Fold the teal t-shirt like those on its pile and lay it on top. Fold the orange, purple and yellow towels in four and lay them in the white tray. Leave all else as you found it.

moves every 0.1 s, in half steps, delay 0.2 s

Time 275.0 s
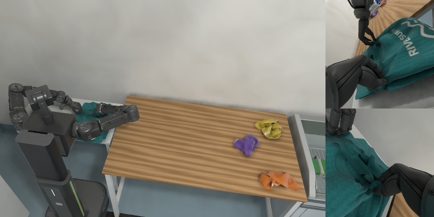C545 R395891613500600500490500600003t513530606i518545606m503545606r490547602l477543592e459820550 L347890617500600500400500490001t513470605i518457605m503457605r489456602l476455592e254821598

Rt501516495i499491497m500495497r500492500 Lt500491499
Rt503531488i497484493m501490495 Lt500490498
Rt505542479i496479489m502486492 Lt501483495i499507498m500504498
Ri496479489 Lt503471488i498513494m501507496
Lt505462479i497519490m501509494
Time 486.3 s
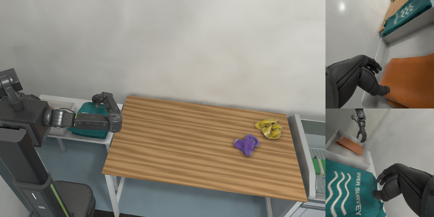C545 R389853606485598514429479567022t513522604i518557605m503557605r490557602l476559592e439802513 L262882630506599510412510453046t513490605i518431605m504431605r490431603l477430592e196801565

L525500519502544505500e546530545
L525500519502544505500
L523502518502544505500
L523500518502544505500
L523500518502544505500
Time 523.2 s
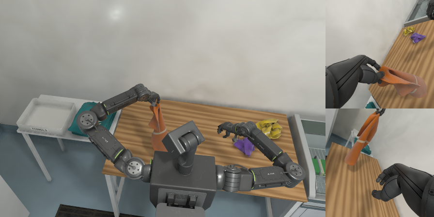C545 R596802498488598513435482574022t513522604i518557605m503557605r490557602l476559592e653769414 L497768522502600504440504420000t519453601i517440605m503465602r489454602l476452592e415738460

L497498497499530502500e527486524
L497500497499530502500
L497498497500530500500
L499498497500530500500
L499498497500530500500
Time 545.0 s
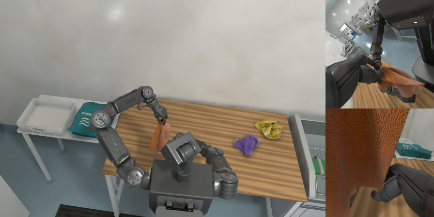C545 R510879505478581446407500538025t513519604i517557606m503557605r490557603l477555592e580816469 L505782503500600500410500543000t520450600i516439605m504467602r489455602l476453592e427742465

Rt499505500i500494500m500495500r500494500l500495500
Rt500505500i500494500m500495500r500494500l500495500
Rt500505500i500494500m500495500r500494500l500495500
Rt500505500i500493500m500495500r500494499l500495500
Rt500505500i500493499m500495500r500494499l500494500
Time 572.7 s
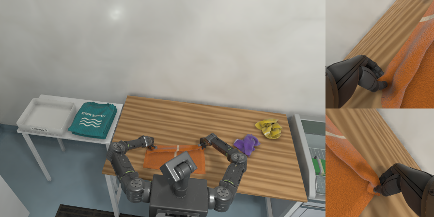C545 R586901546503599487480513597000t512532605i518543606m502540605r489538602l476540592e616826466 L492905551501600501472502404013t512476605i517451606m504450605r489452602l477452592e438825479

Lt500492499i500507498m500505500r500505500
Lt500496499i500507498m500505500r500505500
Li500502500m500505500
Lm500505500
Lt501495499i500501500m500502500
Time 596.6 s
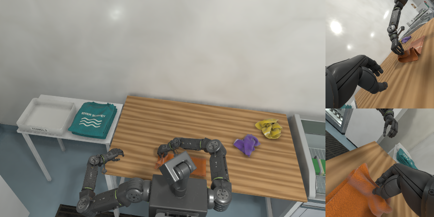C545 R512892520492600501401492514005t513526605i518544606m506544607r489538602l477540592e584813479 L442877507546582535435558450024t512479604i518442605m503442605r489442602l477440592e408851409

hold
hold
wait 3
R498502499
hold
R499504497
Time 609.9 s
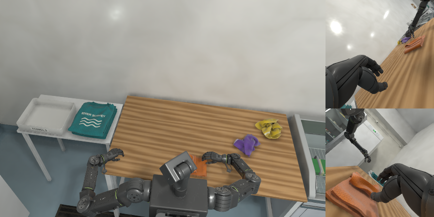C545 R586891510427567510433426509034t513516605i518563605m503563605r489563602l477564592e634842443 L442877507546582535435558450024t512479604i518442605m503442605r489442602l477440592e408851409

R470482498495500465500t500484500i500516500m500516500r500515501l500515498
R468478498495500461500t500482500i500518500m500518500r500515500l500515496
R468478498495500459500t500482498i500514500m500517500r500517500l500513495
R468478498495500459500m500512500l500509496
R468480498495500459500i500505499r500508500
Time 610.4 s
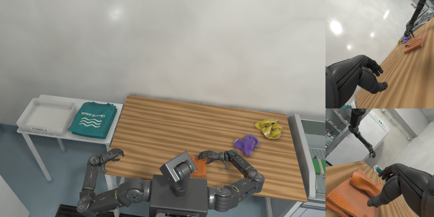C545 R583889510438578508423438511064t513501605i518578606m503578605r489577603l477579590e637836442 L442877507546582535435558450024t512479604i518442605m503442605r489442602l477440592e408851409

R467480497495502461500i500503499
R467480497495500461500
R464480498495500459500
R461488501494500458500
R455496503494500456500
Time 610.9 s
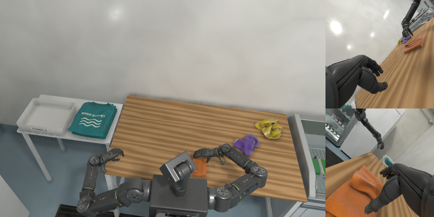C545 R577885510465594505407465513080t513489603i518588604m503590605r489590602l477588586e639826445 L442877507546582535435558450024t512479604i518442605m503442605r489442602l477440592e408851409

R450502505494500456500e472446547
R448504504495500455500
R448506504495500455500
R448506504493502454500
R448508504493502454500
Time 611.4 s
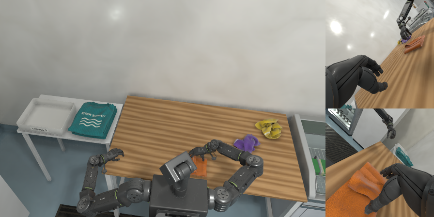C545 R569885511495600501401495513080t513489603i518588604m503590605r489590602l477588586e633815455 L442877507546582535435558450024t512479604i518442605m503442605r489442602l477440592e408851409

R448508504493500454500
R448510506495500455500
R450510505496500457500
R464518504498500469500
R480526500
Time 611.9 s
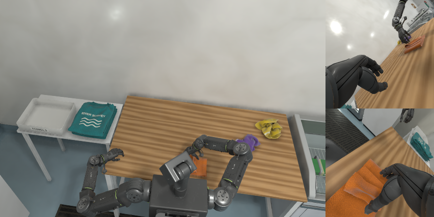C545 R560887512527596496405527513080t513489603i518588604m503590605r489590602l477588586e617804468 L442877507546582535435558450024t512479604i518442605m503442605r489442602l477440592e408851409

R492532499
R498536499
R498536499
R496536498
R496526498
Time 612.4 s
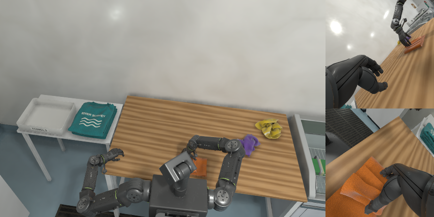C545 R557892512537593495408537513080t513489603i518588604m503590605r489590602l477588586e607804473 L443877507546582535435558450024t512479604i518442605m503442605r489442602l477440592e408851409

hold
hold
hold
hold
hold
R508502497
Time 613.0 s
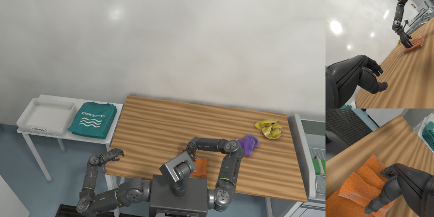C545 R557896512537593495408537513080t513489603i518588604m503590605r489590602l477588586e607807474 L442877507546582535435558450024t512479604i518442605m503442605r489442602l477440592e408851409

R518502494
R526502494
R528502494
R528502494
R528502494
R529502493
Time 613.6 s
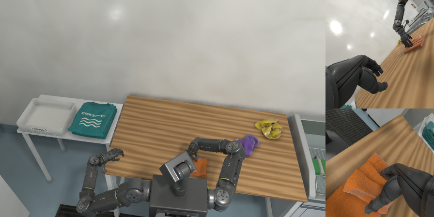C545 R561896512537593495408537513080t513489603i518588604m503590605r489590602l477588586e610806472 L442877507546582535435558450024t512479604i518442605m503442605r489442602l477440592e408851409

R529502493
R531502493
R528502494
R528502494
R528502494
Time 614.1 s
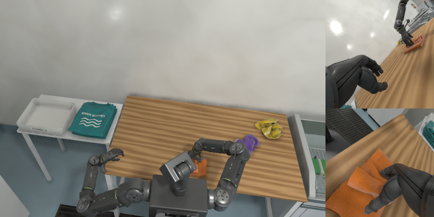C545 R567896511537593495408537513080t513489603i518588604m503590605r489590602l477588586e614806470 L442877507546582535435558450024t512479604i518442605m503442605r489442602l477440592e408851409

R531502493
R531500493
R531500493
R531500493
R531502493
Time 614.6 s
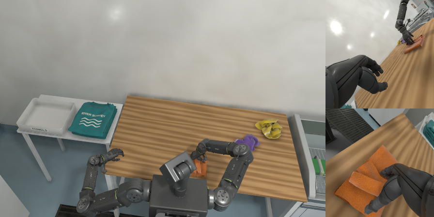C545 R574897510537593495408537513080t513489603i518588604m503590605r489590602l477588586e619806467 L442877507546582535435558450024t512479604i518442605m503442605r489442602l477440592e408851409

R532502492
R532500492
R534500492
R531500493e539516469
R531502493e536518470
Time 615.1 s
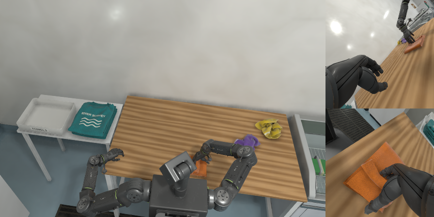C545 R581897509537593495408537513080t513489603i518588604m503590605r489590602l477588586e623806464 L442877507546582535435558450024t512479604i518442605m503442605r489442602l477440592e408851409

R531502493e536518470
R531502493
R521500496
R510500496
hold
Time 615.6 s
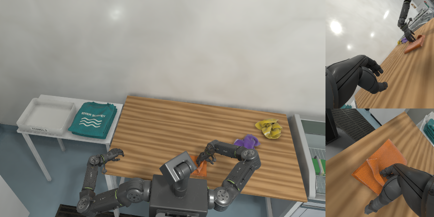C545 R588897508537593495408537513080t513489603i518588604m503590605r489590602l477588586e628808460 L442877507546582535435558450024t512479604i518442605m503442605r489442602l477440592e408851409

hold
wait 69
R501500492
R505500487
R510500482
R512502481
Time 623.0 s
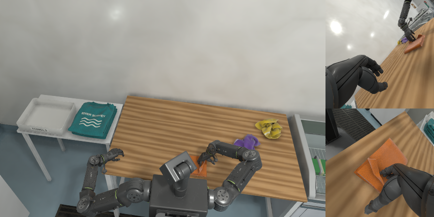C545 R590897507537593495408537513080t513489603i518589604m503590605r489590602l477588586e629808459 L442877507546582535435558450024t512479604i518442605m503442605r489442602l477440592e408851409

R513502479
R513502479i500501500
R512500481
R510500480
R510500482
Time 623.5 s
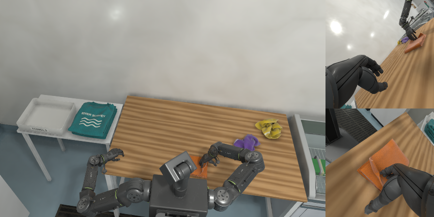C545 R593897504537593495408537513080t513489603i518589604m503590605r489590602l477588586e632808456 L442877507546582535435558450024t512479604i518442605m503442605r489442602l477440592e408851409

R510502482
R509502484
R509502484e525512471
R511500485e526514470
R509500484e523516471
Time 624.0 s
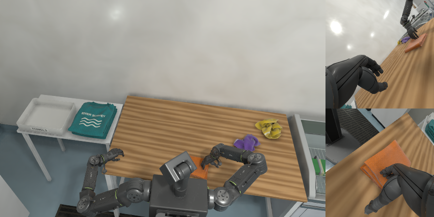C545 R595897501537593495408537513080t513489603i518589604m503590605r489590602l477588586e635807453 L442877507546582535435558450024t512479604i518442605m503442605r489442602l477440592e408851409

R505500487e522512474
Rm501499500e514510482
hold
hold
hold
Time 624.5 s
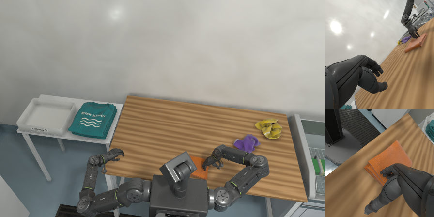C545 R597897499537593495408537513080t513489603i518589604m503590605r489590602l477588586e638809450 L442877507546582535435558450024t512479604i518442605m503442605r489442602l477440592e408852409

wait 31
R499486497t500508501i500494501m500497500r500497500l500498501
R499472497t500511501i500489501m500491500r500492500l500494503
R496460498t500510501i500487501m500488500r500488500l500492504
R496456498t500508501i500494500m500489500r500489500
R496454498i500496500m500495500r500496500l500494503
R496458498t500505500m499500500r500495500l500494503
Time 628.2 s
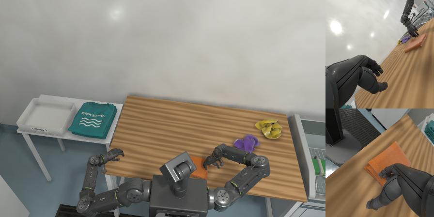C545 R598893498537593495408537513069t513499604i518579605m504582605r489583602l477583588e638807449 L442877507546582535435558450024t512479604i518442605m503442605r489442602l477440592e408852409

R496470498t500512500i500494500m500499500r500498500l500497501
Rt500501500i500498500
Ri500501500m500498500
Ri500502500
hold
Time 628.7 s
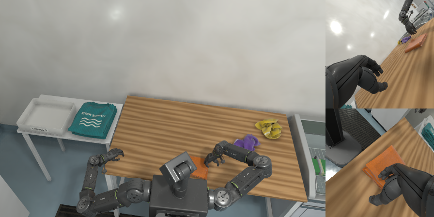C545 R597886499537593495408537513053t513509605i517573605m504576605r489575602l477576591e640804447 L442877507546582535435558450024t512479604i518442605m503442605r489442602l477440592e408852409

hold
R497500497 B497502498
B490510491
B480520481
B471530472
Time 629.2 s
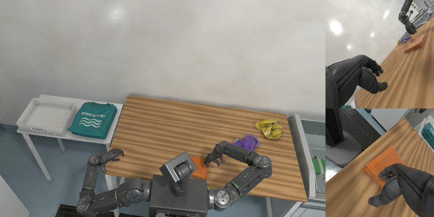C545 R598886498537593495408537513058t513504605i518575605m503575605r489575602l476577591e639804447 L443878507546582534435558451024t512479604i518442605m503442605r489442602l477440592e408852409

B464537466
B460541462
B459542461
B461540462
B465536467
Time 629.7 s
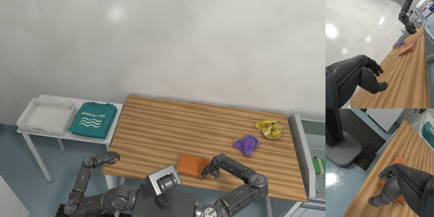C545 R589885472536593491410537524058t513504605i518575605m503575605r489575602l476577591e627804419 L436877499550581529430558459024t512479604i518442605m503442605r489442602l477440592e392852407

B472529473
B481519481
B491511490
hold
hold
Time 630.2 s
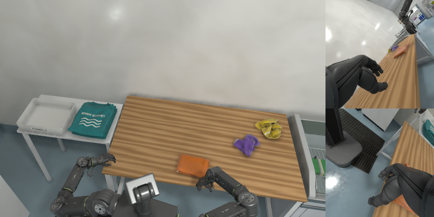C545 R579885453535593486414538533058t513504605i518575605m503575605r489575602l476577591e610804392 L429879496553582523426558466024t512479604i518442605m503442605r489442602l477440592e375851407

hold
hold
hold
hold
hold
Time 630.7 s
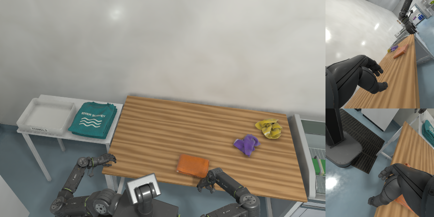C545 R580885452535593487413537533058t513504605i518575605m503575605r489575602l476577591e610804389 L430878495553582524426558466024t512479604i518442605m503442605r489442602l477440592e374851406

hold
hold
hold
hold
R491500501501500503500
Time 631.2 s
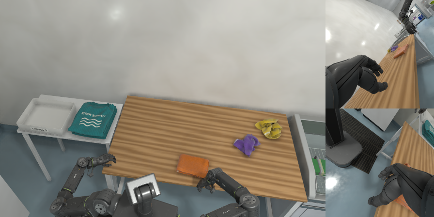C545 R580885452535593487413537533058t513504605i518575605m503575605r489575602l476577591e610804389 L430878495553582524426558466024t512479604i518442605m503442605r489442602l477440592e374851405

R474498511506500511500
R446492530515500526500e496514514
R415482553526502541500e493516521 Le499496513
R389468579537506557500e492522525
R372450605550516568500e490530530
